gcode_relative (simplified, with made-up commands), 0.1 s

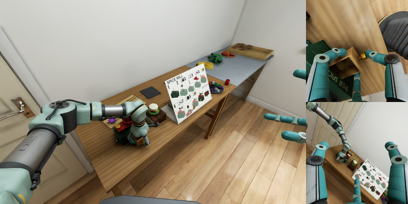R 361 -291 462, 44 90 -7, 90 -43 9, 142, tips 0 -82 147, 71 41 147, -71 41 147. L 532 103 40, 1 -1 -100, -70 -71 0, 56, tips 0 32 146, 33 -18 146, -34 -19 146. Base. Camera 111 4 670, 77 6 -63, 7 -100 0

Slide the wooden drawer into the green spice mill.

T2 G91 G1 X2.8 Y2.7 Z-0.4 A0.0 B0.0 C0.0 S40.7
